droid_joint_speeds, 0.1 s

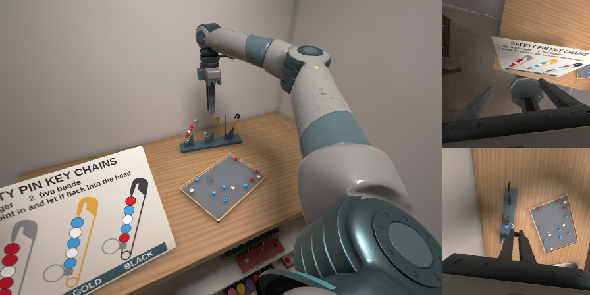R joints 107 59 -102 63 -83 97 -54, 650 -595 1025, -1 1 -100, -85 52 1, 13. L joints 121 28 -91 104 -60 96 -103, 515 94 1172, 0 0 -100, 0 -100 0, 128. Torso joints 663. Base. Head -48 37. Camera 114 -66 1402, 54 -59 -60, -74 -67 0

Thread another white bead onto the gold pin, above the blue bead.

[-0.14, -0.23, 0.03, -0.46, 0.00, -0.06, -0.22, 0.91, 0.00, 0.00, 0.00, 0.00, 0.00, 0.00, 0.01, 0.00, 0.000, 0.000, 0.000, 0.00, 0.00, 0.00]
